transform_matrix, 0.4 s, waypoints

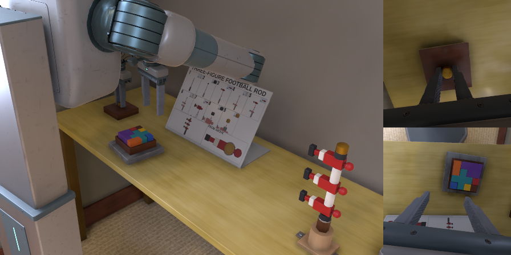R 417 40 200, 1 1 -100, 28 96 1, 83. L 583 395 48, 0 -1 -100, -17 -99 1, 25. Base. Camera -528 -828 813, 71 52 -48, 60 -80 3
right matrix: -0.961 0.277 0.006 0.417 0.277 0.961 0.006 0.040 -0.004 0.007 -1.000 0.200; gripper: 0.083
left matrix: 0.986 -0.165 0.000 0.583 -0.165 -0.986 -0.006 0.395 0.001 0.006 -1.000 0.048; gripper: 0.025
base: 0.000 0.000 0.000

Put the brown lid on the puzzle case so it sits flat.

right matrix: -0.961 0.277 -0.001 0.445 0.277 0.961 0.004 -0.051 0.002 0.003 -1.000 0.206
left matrix: 0.986 -0.165 0.001 0.580 -0.165 -0.986 -0.005 0.384 0.002 0.005 -1.000 0.120; gripper: 0.000
